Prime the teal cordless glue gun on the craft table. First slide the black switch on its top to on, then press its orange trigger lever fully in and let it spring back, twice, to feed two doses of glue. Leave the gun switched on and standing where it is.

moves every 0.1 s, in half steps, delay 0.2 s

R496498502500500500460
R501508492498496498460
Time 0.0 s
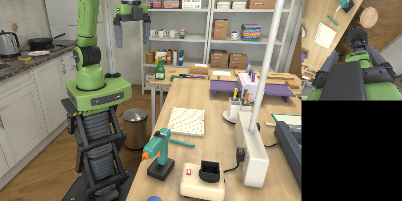C526 R486542445500600500415500448094e444489493

R508524477494492495460
R516546459493486491500
R521562446491482489460
R524570436489480487460
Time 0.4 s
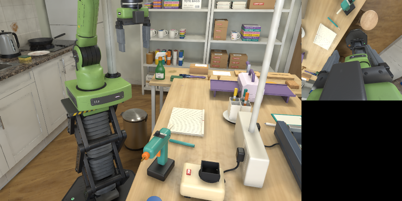C526 R489548441503600497418501443071e443489490

R528572434487478487460
R528574434485478485460
R528574436485478485472
R526574434487478485500
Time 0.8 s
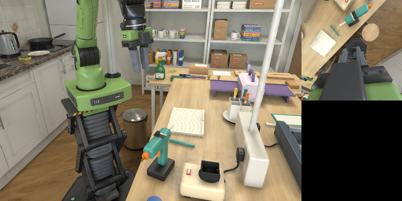C526 R496566425514598489430502429006e445493480

R526574434487476487500
R526572434485478487500
R526570436485478487500
R521560446489482487500
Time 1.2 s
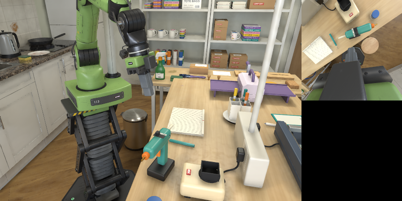C526 R501581413524596484441502419000e448500468

R514544459491486491500
R506524476495492494500
R501508492
hold
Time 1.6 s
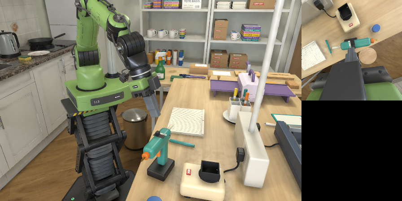C526 R505591403533593482450501413000e449507460

R498498502498500500500
hold
hold
R502506498497500494500
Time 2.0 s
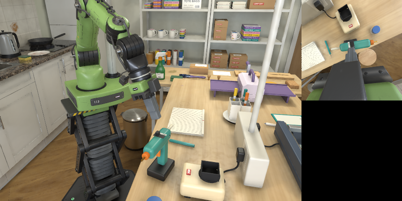C526 R505591403533593481450500413000e449508460

R509518493491498485500
R511528491489498483500
R510532495491500485500
R506530497495500492500
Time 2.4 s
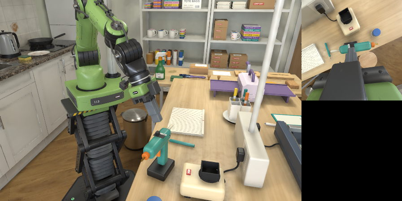C526 R508596402541588477451500413000e448509458

R502526500
R500520500
R498514502
R500508500
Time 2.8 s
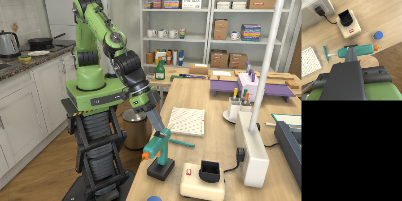C526 R509601402543587476451500413000e448511456

R506506497
R513506493
R515506491
R508502495
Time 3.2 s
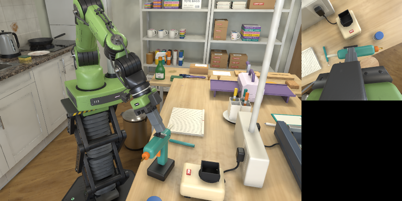C526 R510602401544586475451500413000e450513455

R500498500
R496486502
R494472503
R494472505
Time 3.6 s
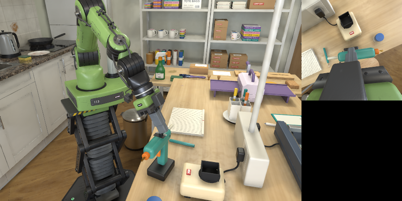C526 R511601400543587476451500413000e450513455

hold
hold
hold
hold
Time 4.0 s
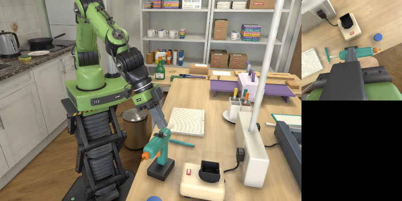C526 R511598400543587475451500413000e449511456

hold
R496494502
hold
R496496502
hold
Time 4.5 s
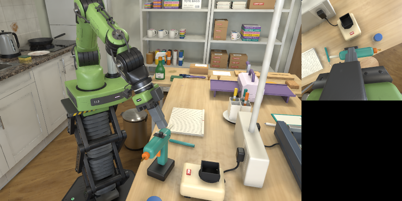C526 R511597400543587475451500413000e449511456

hold
R496496504500500498540
R483496515497500494540
R467496529493500487540
R456500542489500483540
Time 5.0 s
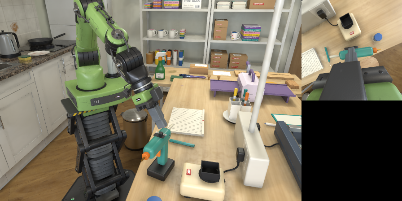C526 R510597401544586475451500413000e447510457

R452508546490500481540
R458528541488500477540
R469546529486500475540
R483558517488500477528
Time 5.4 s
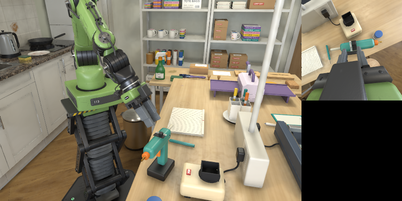C526 R501599409555578469451500413046e439505459

R492562505490500479500
R500562500490500479500
R506558497490500481500e468594433
R515550491491500487500
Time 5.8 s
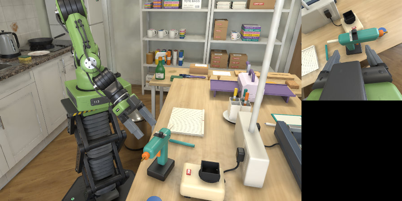C526 R498612412567565463451500413081e433519446

R523542488
R531532485
R534524483
R532516483
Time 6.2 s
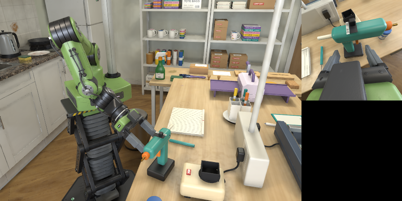C526 R502623410571558460451500413081e434533438

R529512484
R525510486
R521508488
R513504493
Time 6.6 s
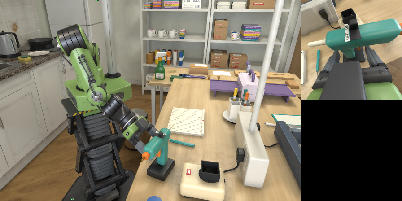C526 R510627406571558460451500413081e439537437

hold
hold
R496496502500500498500
hold
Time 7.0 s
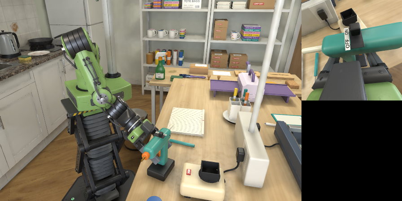C526 R512628404571558460451500413081e441538437

hold
R500498502500500500460
R500498502500500500460
R498498500500500500460
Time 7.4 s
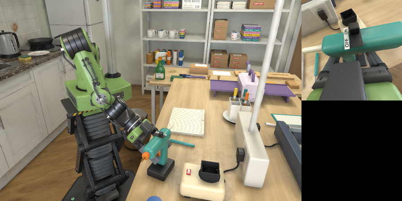C526 R512628404572557460451501413081e440538437

hold
R498496502500500500469
hold
hold
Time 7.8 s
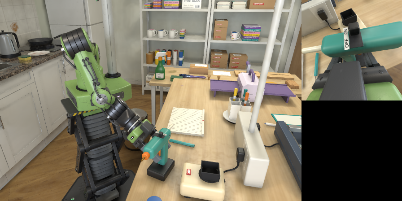C526 R512628404572557460451501413050e440538437

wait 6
R500496502
hold
hold
hold
R498496500498500500520
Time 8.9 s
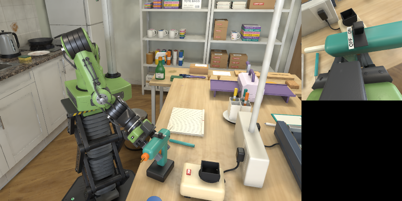C526 R512628405572557460451501413049e440538437

hold
hold
hold
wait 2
R498498502
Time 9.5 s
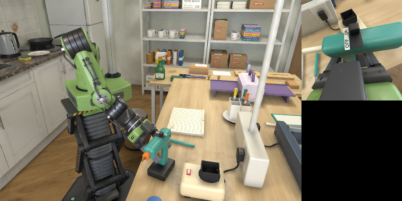C526 R512628404572557460451500413069e440538437

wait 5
R498498502
hold
hold
R498498500500500500471
hold
hold
hold
hold
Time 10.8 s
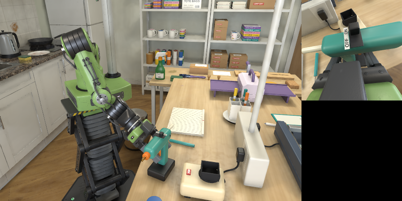C526 R512628404572557460451500413068e440538437

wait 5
R498498502500500500525
hold
hold
hold
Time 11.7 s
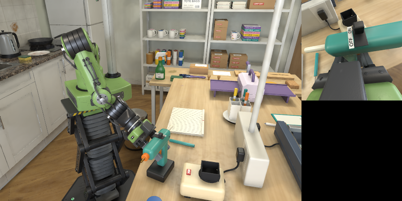C526 R512628404572557460451500413049e440538437

hold
hold
hold
hold
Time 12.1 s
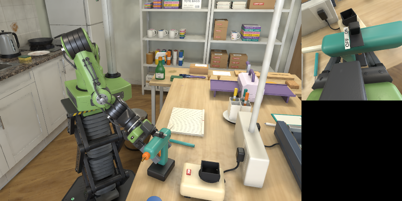C526 R512628404571557460451500413074e440538437

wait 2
R483488511500500500520
R466478519
R454472526
R449468530
R449460532502500500500
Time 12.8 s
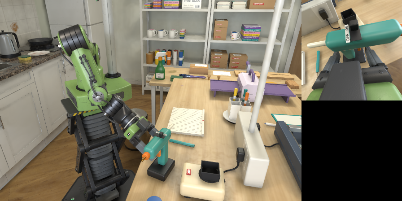C526 R506625408571557460451500413094e436534438

R449452530502500502500
R453442528505500508500
R456434526507498513500
R458430524509498515500
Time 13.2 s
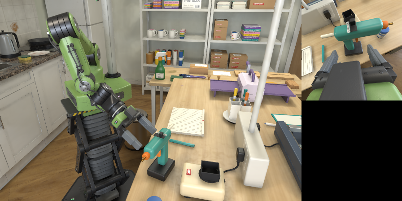C526 R495615414570560461451500413094e429522444

R460430525509500515500
R466440521507500513500
R475454516505500508500
R485474507504500504500
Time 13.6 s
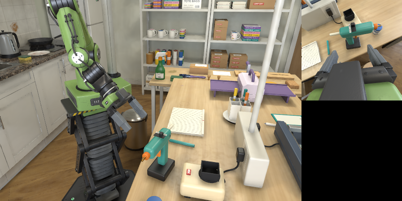C526 R487601419563569464451500413094e428504459

hold
hold
hold
hold
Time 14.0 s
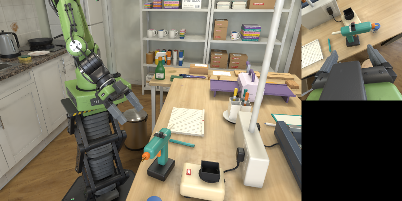C526 R485598419562571465451500413094e428501463

hold
hold
hold
hold
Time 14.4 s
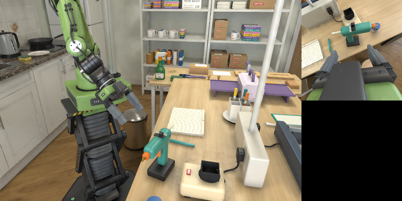C526 R485598419562571465451500413094e428501463

hold
hold
hold
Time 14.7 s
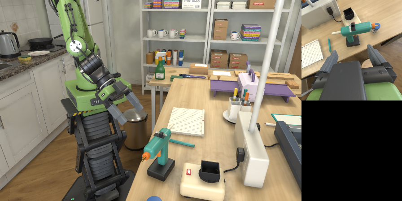C526 R485598419562571465451500413094e428501463

hold
hold
hold
hold
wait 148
done
